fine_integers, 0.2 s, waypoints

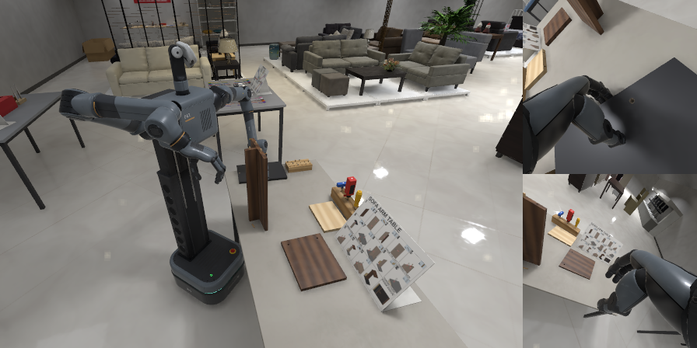R 496 -343 1308, 2 0 -100, 82 58 2, 45, tips 17 16 124, 26 78 124, 6 78 124, -15 78 121. L 196 437 749, -18 17 -97, -68 69 25, 72, tips 17 -2 124, 28 -90 125, 6 -91 125, -17 -92 121. Base. Camera 1039 -860 1799, -45 70 -56, 84 54 -1
49635,-34338,130789,14322,27744,144,4526,1703,1590,12373,2635,7765,12446,560,7766,12437,-1536,7789,12099,19564,43727,74892,11478,-27923,-3426,7218,1672,-209,12360,2754,-9031,12482,560,-9124,12464,-1660,-9160,12090,0,0,0

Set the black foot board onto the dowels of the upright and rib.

49606,-34304,130805,14323,27738,139,4525,1725,1547,12364,2667,7746,12427,560,7770,12432,-1549,7782,12096,17742,45591,74827,11497,-27907,-3474,7066,1697,-247,12321,2774,-8938,12518,560,-8912,12459,-1691,-9111,12109,2,0,-5
